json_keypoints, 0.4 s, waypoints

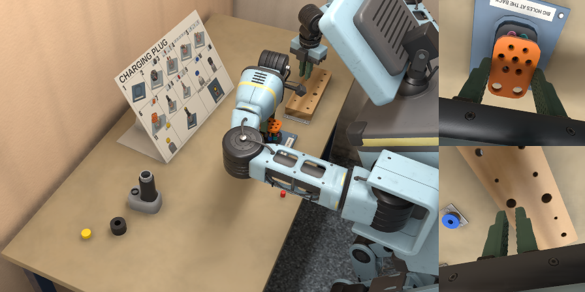R 479 -296 88, -1 -1 -100, -98 19 1, 11. L 475 -15 95, 0 0 -100, -12 99 0, 50. Base. Camera 42 989 1091, 36 -60 -71, -86 -52 0
{"right": {"points": [480.0, -294.9, 208.0, 494.4, -298.6, 87.9, 463.7, -292.7, 88.1]}, "left": {"points": [475.5, -14.8, 214.6, 471.2, 20.4, 94.7, 479.6, -49.4, 94.5]}, "base": [0.0, 0.0, 0.000]}

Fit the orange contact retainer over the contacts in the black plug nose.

{"right": {"points": [480.1, -294.8, 207.9, 494.4, -298.5, 87.8, 463.7, -292.6, 88.0]}, "left": {"points": [475.5, -14.8, 200.5, 470.9, 16.5, 80.8, 478.8, -43.6, 80.2]}}
